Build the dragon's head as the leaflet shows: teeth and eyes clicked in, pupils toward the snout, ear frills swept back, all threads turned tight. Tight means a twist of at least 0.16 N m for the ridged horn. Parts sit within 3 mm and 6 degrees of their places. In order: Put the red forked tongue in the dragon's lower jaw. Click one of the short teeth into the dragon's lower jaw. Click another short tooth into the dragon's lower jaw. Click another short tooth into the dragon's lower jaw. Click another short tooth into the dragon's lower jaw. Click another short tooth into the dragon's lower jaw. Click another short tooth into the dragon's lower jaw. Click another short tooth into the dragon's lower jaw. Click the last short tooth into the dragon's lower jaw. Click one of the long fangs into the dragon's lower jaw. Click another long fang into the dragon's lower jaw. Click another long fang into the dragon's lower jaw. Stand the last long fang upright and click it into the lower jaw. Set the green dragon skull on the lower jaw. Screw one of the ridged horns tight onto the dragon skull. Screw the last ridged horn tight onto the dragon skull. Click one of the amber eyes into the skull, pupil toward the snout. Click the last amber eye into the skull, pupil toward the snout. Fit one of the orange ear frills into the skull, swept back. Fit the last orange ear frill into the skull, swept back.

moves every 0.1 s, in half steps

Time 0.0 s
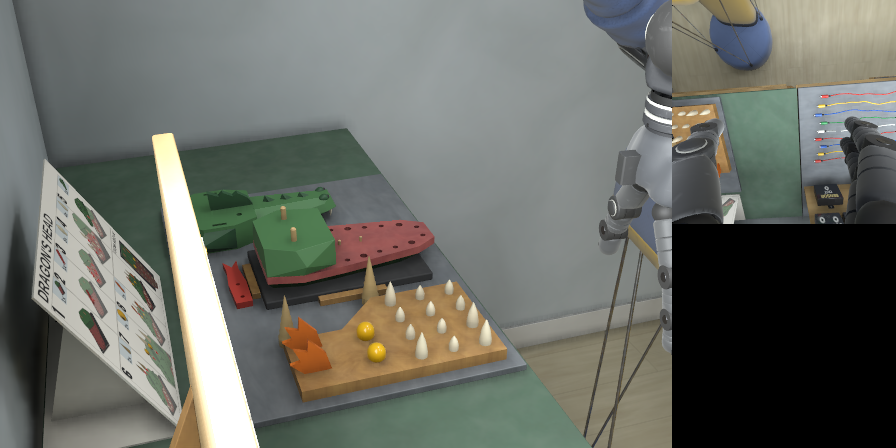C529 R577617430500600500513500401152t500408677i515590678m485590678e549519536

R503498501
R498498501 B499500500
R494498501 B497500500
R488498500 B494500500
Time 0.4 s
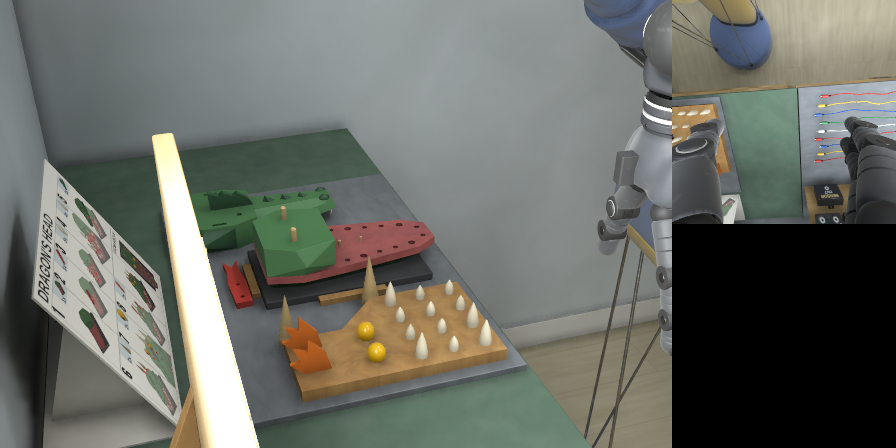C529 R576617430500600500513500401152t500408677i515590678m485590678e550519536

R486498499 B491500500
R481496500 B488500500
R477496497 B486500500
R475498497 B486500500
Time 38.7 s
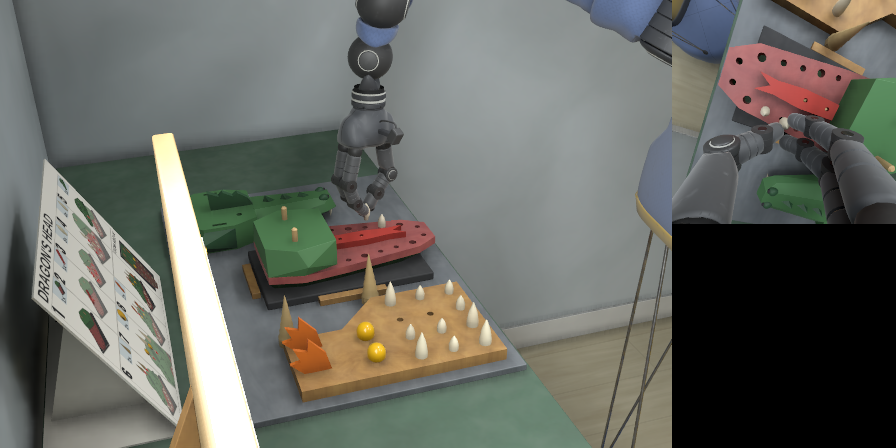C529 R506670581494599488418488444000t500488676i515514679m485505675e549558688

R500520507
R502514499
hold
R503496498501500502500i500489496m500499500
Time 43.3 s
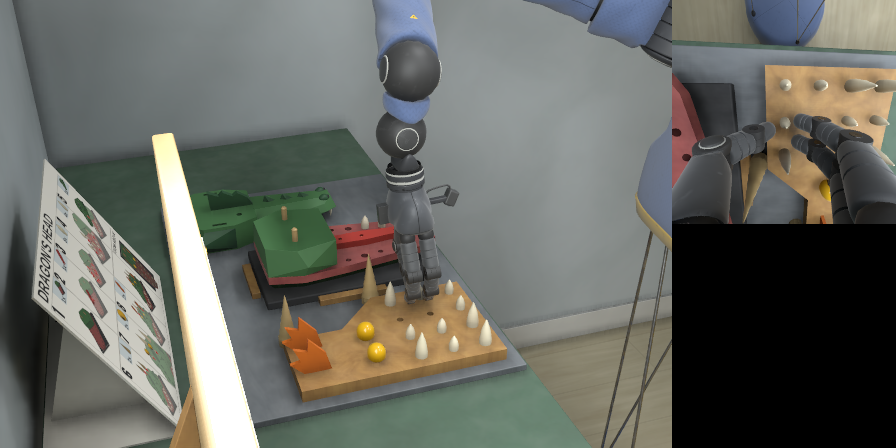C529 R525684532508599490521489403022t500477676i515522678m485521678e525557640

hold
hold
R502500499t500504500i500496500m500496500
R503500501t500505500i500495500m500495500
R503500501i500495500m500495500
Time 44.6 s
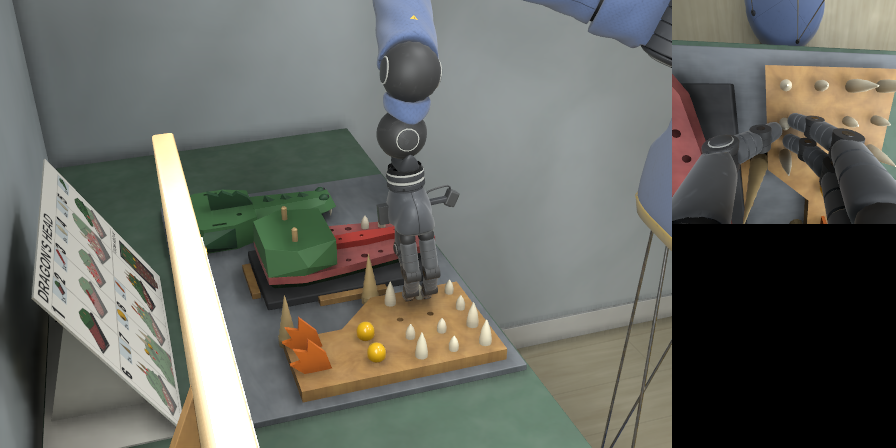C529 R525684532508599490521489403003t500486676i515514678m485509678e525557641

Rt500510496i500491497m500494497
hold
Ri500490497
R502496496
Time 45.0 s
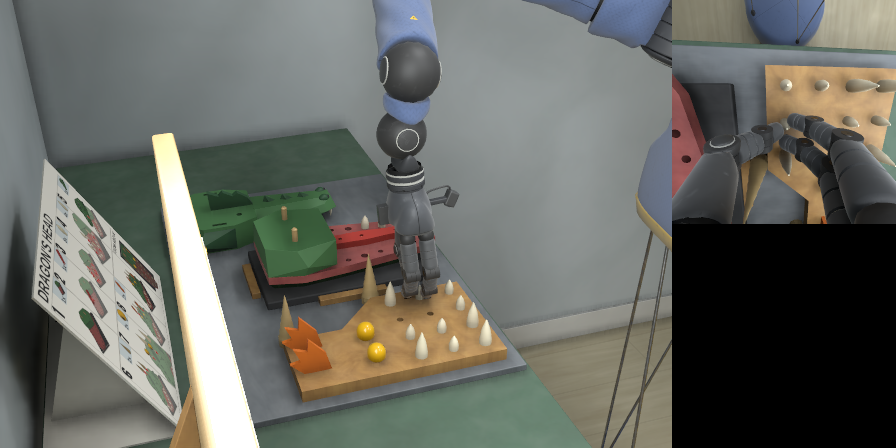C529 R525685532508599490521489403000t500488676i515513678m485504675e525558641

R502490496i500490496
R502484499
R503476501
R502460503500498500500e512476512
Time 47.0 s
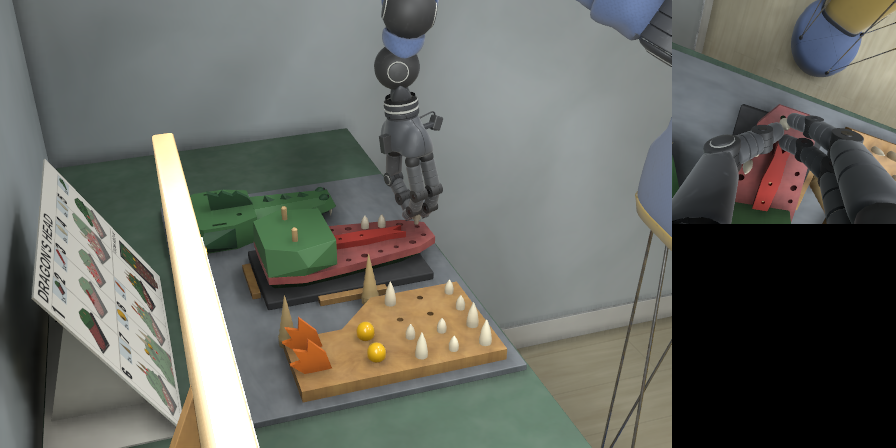C529 R528673578511599493553489416000t500488676i515513678m485504675e548551682

hold
hold
hold
R502502499
R504506500
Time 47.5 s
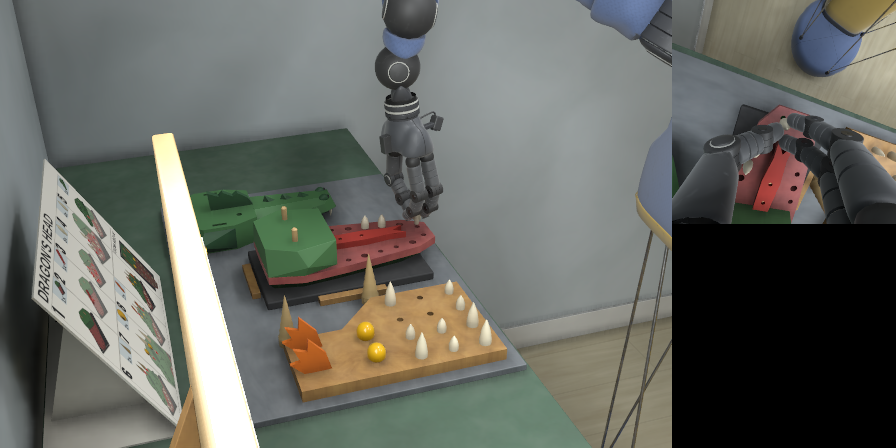C529 R528673578510599493553489416000t500488676i515513678m485504675e547551682

R504506500
R503506498
R502506499
R502504499
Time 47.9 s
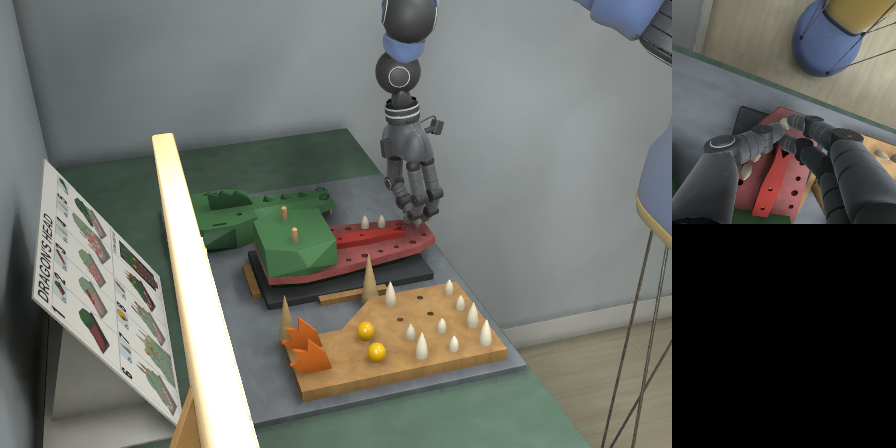C529 R529675578510599493553489416000t500488676i515513678m485504675e547552682

hold
hold
hold
R502500496
R502504496
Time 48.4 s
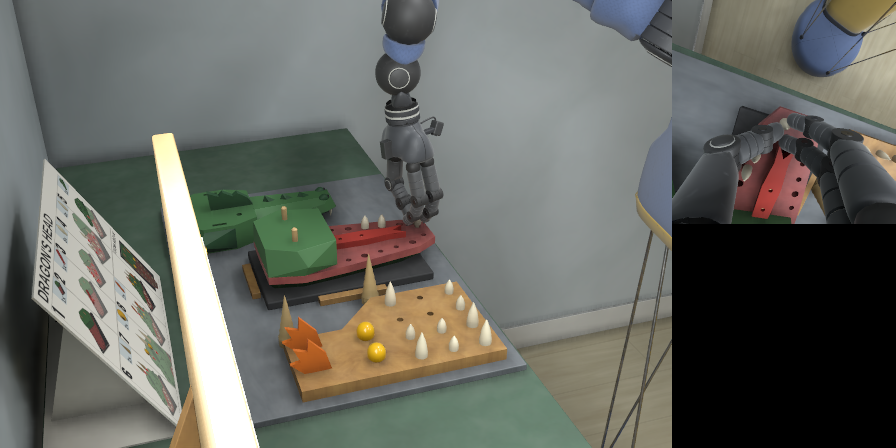C529 R529676578510599493553489416000t500488676i515513678m485504675e547553682

R502508499
R502508499
R502508499
R503510498
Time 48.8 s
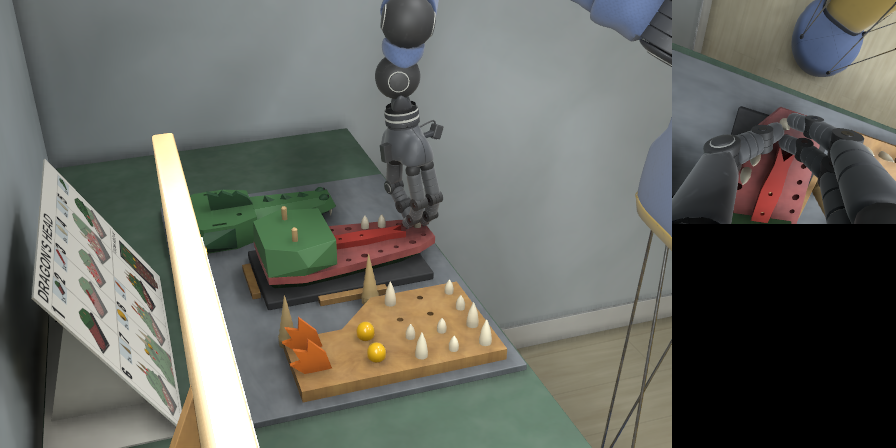C529 R528677578510599493553489416000t500489676i515513678m485504675e546554682

R503512498t500506498
R503514498e497506499
R503514498t500507497
hold
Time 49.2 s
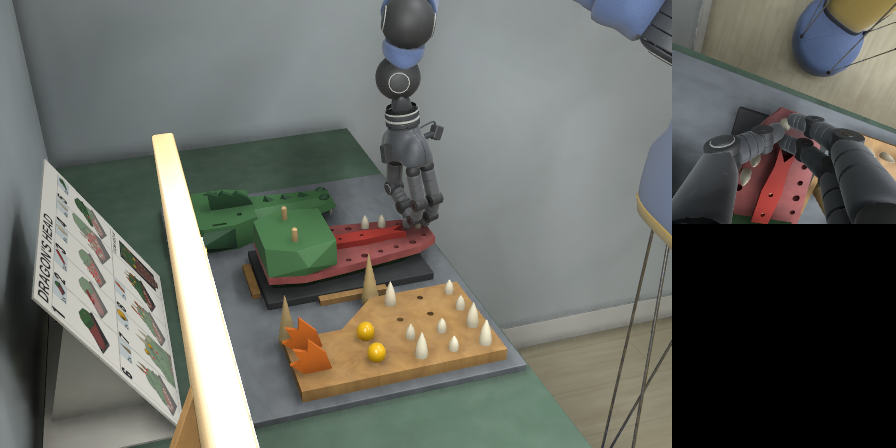C529 R528677578510599493553489416000t500489675i515514678m485504675e546553682

R502498499
hold
hold
hold
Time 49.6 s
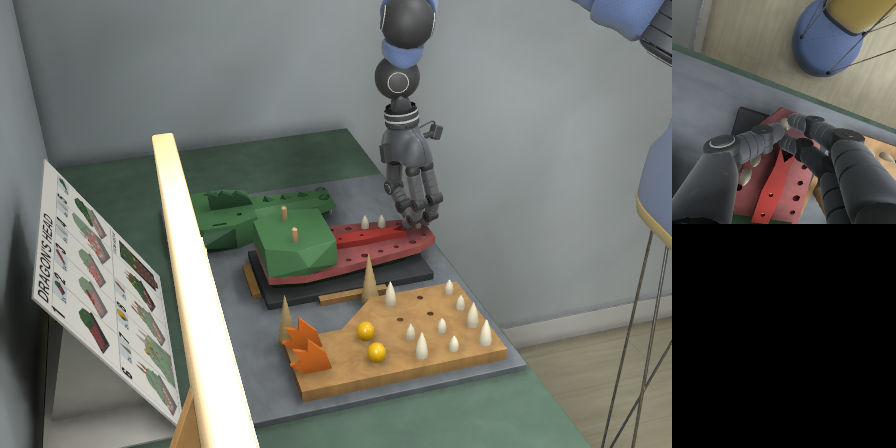C529 R528677578511599493553489416000t500489675i515514678m485504675e546553682

R502500496
hold
Ri500491497
R503490498t500503499i500496499
R503476498t500499500i500501500m500501500
R503468486500498500500t500498500i500502500m500502500
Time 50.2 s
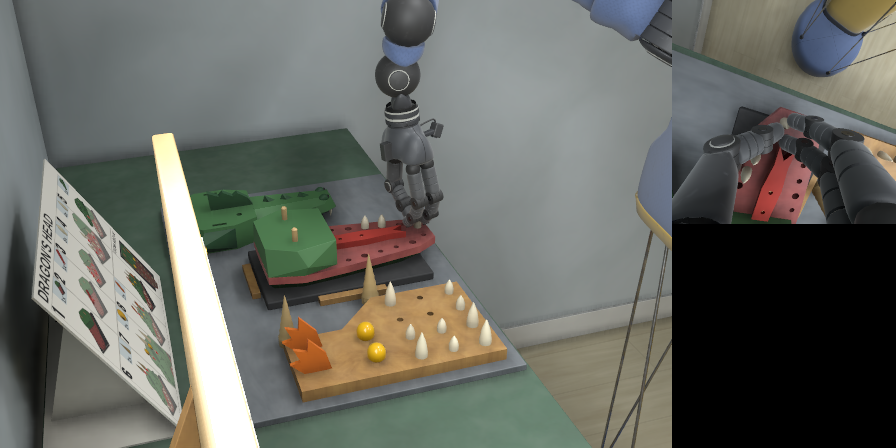C529 R528676578510599493553489416000t500489675i515513678m485504675e547552682

R506468471t500497500i500504500m500503500
R507480445500496500500t500490501i500509500m500514502e477486458
R507492419500494500500i500507500m500514502e461486430
R508498400500492500500t500492501m500513502e452488412
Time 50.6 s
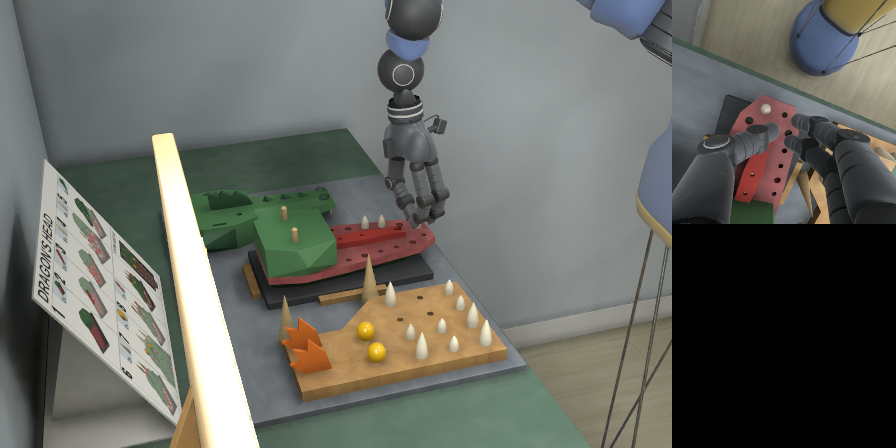C529 R529671568511599494556489418014t500481676i515520678m485514677e542548672

R510498392500490500500e452492405
R511496391500490500500e456494403
R512498392500488500500e458498402
R511498393498488501500e464498401
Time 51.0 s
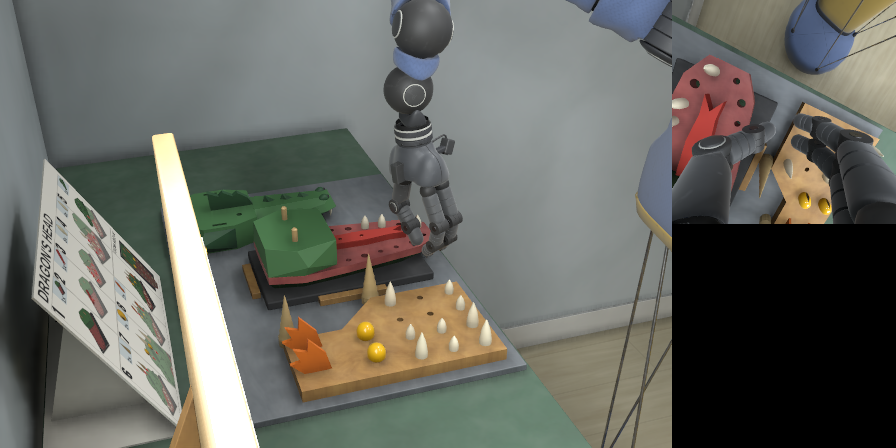C529 R531671545511599495562489422022t500477677i515522678m485521678e532546650

R511498391498488501500e468500400
R510498389498488501500e472502398
R511498391498488501500e476504398
R511498391498488501500e482504399
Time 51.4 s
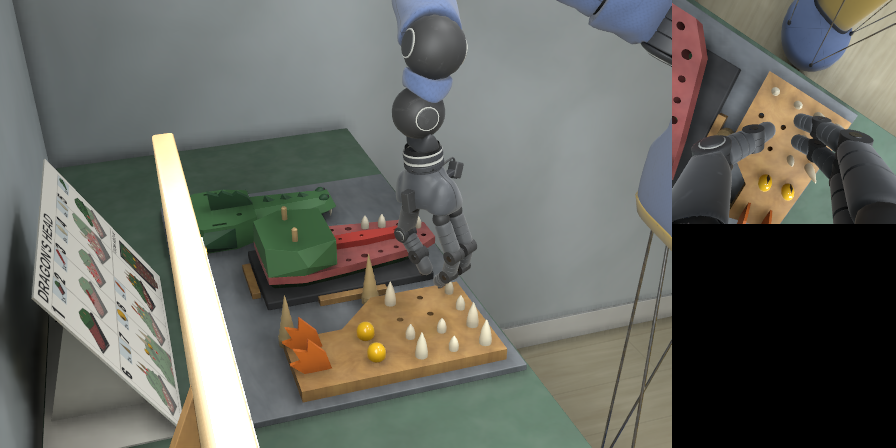C529 R533671522512599496569489428022t500477677i515522678m485521678e526545626

R510498392498488501500e486504399
R510504401498490501500e487510405
R509516413498494501500e488518418
R506532436498496501500
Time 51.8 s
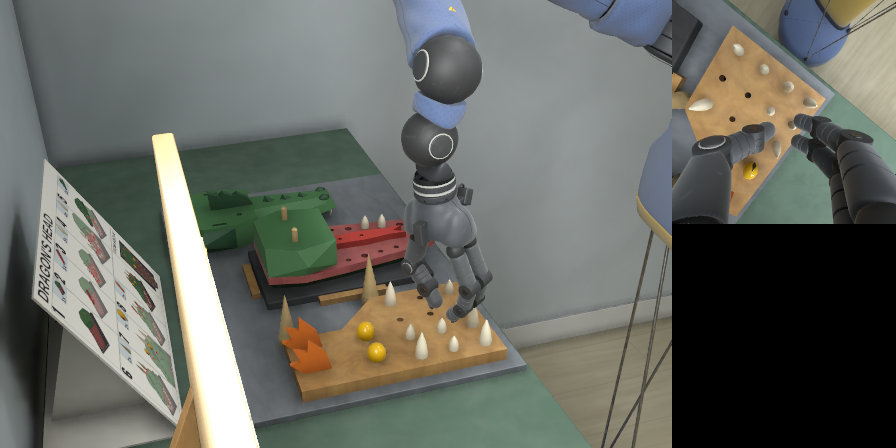C529 R535673501512599497574489433022t500477677i515522678m485521678e524546605

R505546462
R504548484
R503540493
R501522497
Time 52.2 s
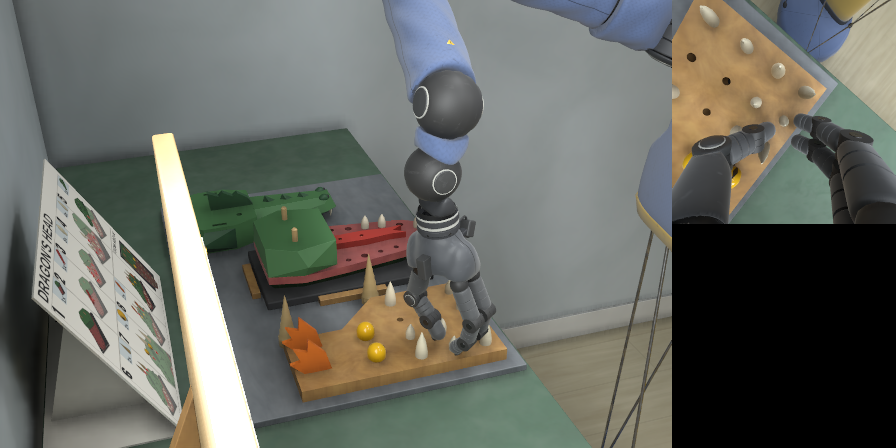C529 R535683496512599497574489434022t500477677i515522678m485521678e521553599

R502508499500500500500
hold
hold
R503500501t500505500i500495500m500496500
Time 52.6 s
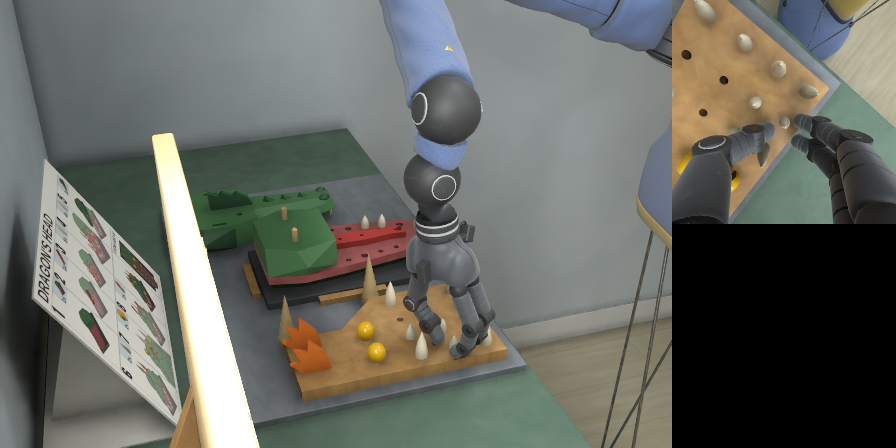C529 R535684496512599497574489434022t500477677i515522678m485521678e521554598

R503502501
R502502499t500505500i500495500
R502502499t500505500i500495500m500496500
Rt500505500i500495500m500496500
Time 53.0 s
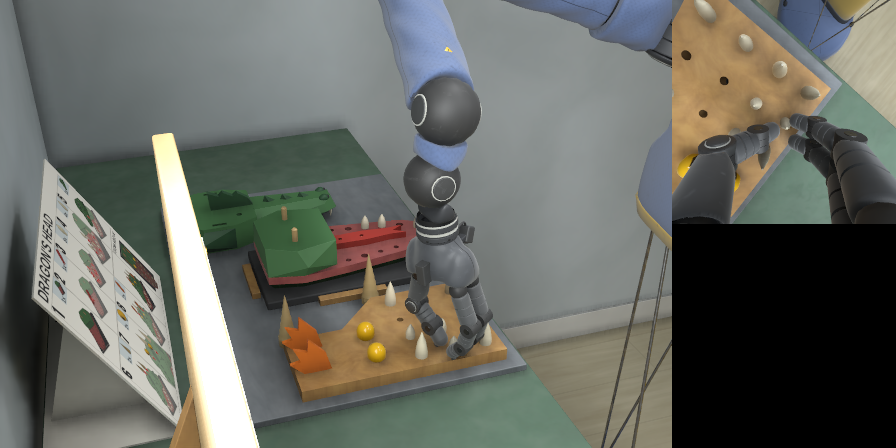C529 R535684496512599497574489434010t500484676i515516678m485516678e521554598

R503502498t500504500i500495500m500496500
Rt500504500i500494500m500496500
Rt500499500i500499499m500496500
Rt500499500i500500499m500496500
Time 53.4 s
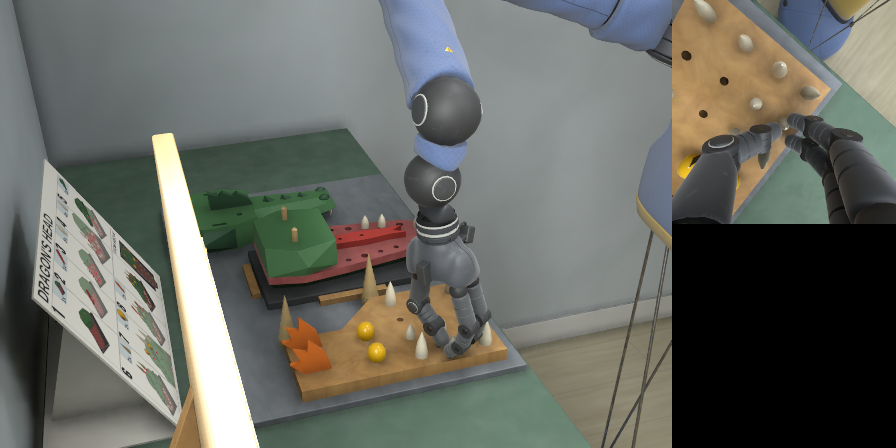C529 R535684496512599497574489434005t500486677i515514679m485512678e521554598

Rm500496500
Rm500496500
Rt500503499i500496499m500499499
Rt500506498i500494498m500498498
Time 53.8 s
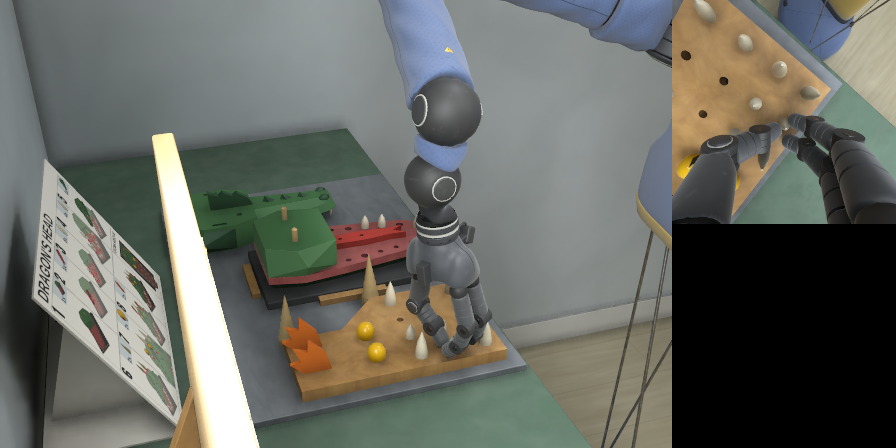C529 R535685496512599497574489434003t500486676i515514678m485508677e521554598

Rt500509496i500491497m500496497
R502496499i500492497
R502492499t500507497m500497499
R502484499
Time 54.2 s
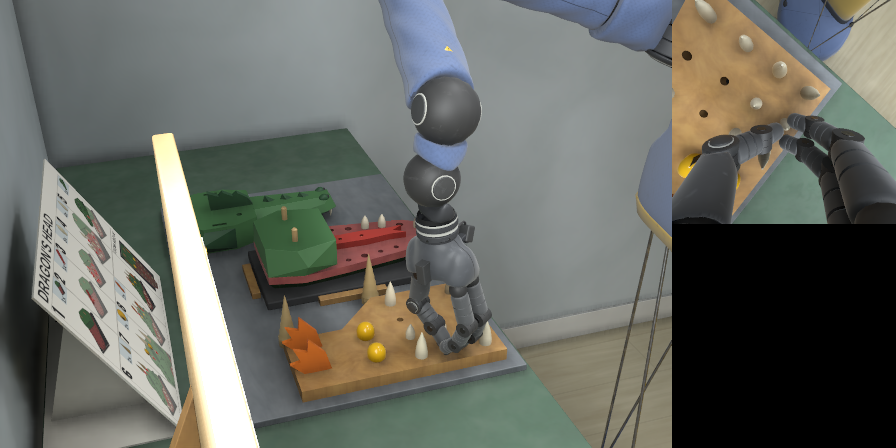C529 R535684496512599497574489434000t500488675i515513678m485504675e521554599

R503476498t500503499i500494498m500502501e505484504
R501460502t500501500i500496499m500504502e509474511
R501448509500498500500e511468519
R495444526500496500500e513466537
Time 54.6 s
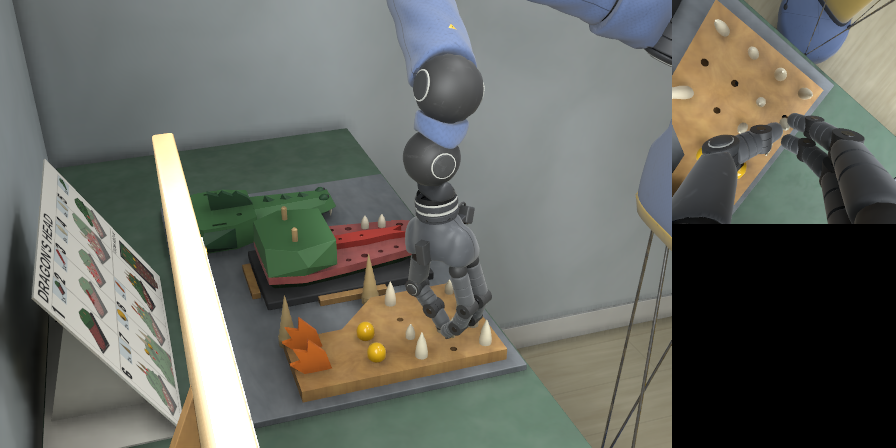C529 R535675498512599496575489435001t500487676i515514678m485508677e523549601

R490450546500492500500i500495498e515468552
R482466571500490500500e514476571
R477480591502486499500e512484582
R475490599502484499500e513488583
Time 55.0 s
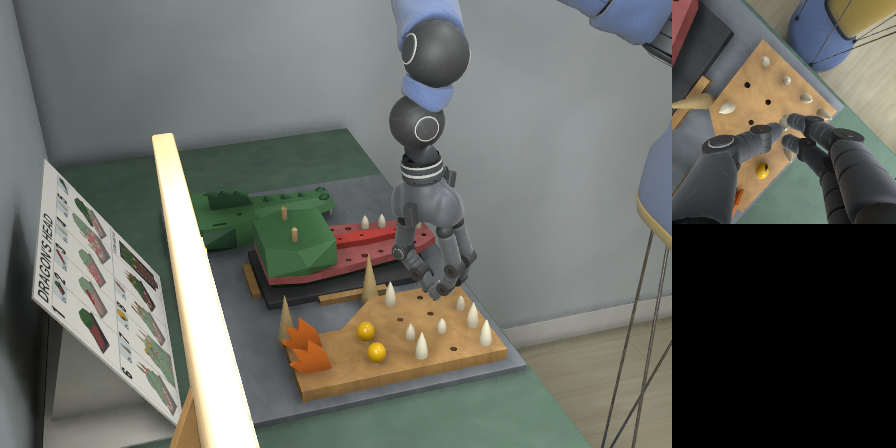C529 R530669514512599497580489441001t500487676i515513678m485508677e526543616

R475496599502482499500t500504499m500499500e515490584
R475498599502480499500i500494498e517492583
R474498600502480499500t500505498m500498499e521494581
R476498600503482501500t500506498i500493498m500497499e522494580
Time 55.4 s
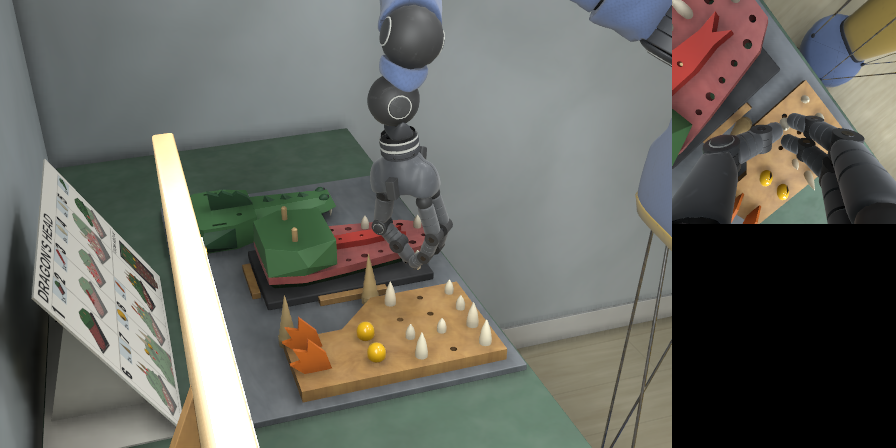C529 R524669536513599499588488453000t500487676i515513678m485507676e530540634

R477498598503484501500t500507497i500492497e524496579
R477496591501486502500t500507497i500491497m500497499e524496572
R482498579500488500500e523498561
R486500562502492499500t500507497i500490496m500498499
